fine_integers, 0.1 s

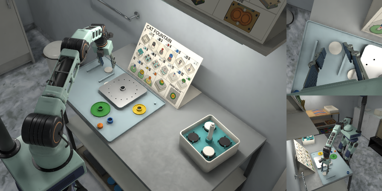R 619 464 59, 20 13 -97, 53 -85 0, 59. Base. Camera -137 -694 1205, 46 52 -72, 74 -67 -1
61857,46398,5898,-29330,-8476,-3551,5943,0,0,0

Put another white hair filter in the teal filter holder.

61872,46385,5948,-29289,-8479,-3598,5943,1,8,0
